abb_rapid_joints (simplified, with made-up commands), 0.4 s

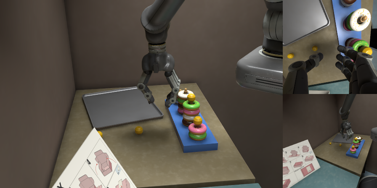R joints -75 30 -41 124 -138 -45 -3, 386 269 144, -3 -3 -100, -89 -46 4, 41, tips 0 -33 176, 30 31 178, 0 31 178, -30 31 178. Torso joints 809. Camera -207 1144 629, 56 -72 -40, -80 -60 -3
MoveAbsJ [-75.4,29.9,-40.9,124.3,-137.8,-45.1,-2.5], v10, fine, tool0;
g_MoveTo 40.8;
Set_thumb [0.0,-33.3,175.9];
Set_index [30.3,31.2,177.8];
Set_middle [0.0,30.8,178.1];
Set_ring [-30.3,30.8,177.7];
Set_torso [809.0];

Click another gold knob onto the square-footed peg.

MoveAbsJ [-66.9,42.8,-33.4,112.1,-130.5,-44.4,-6.8], v300, fine, tool0;
g_MoveTo 40.7;
Set_thumb [0.0,-32.8,175.8];
Set_index [30.3,31.4,177.7];
Set_middle [0.0,30.9,178.1];
Set_ring [-30.3,30.9,177.7];
